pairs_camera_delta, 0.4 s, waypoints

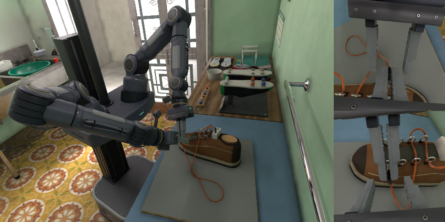R 57 126 853, 72 22 66, 69 -16 -70, 46. L 63 103 863, 5 98 -18, -69 16 70, 5. Base. Camera 672, -11 -84 -53

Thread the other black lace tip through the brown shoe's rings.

R: position x=+0 y=+0 z=+0 rotation rx=+0.2 ry=+0.3 rz=+0.0 grip=-40 | L: position x=+0 y=+0 z=+0 grip=-5 | base forward=+0 left=+0 turn_left=+0.0
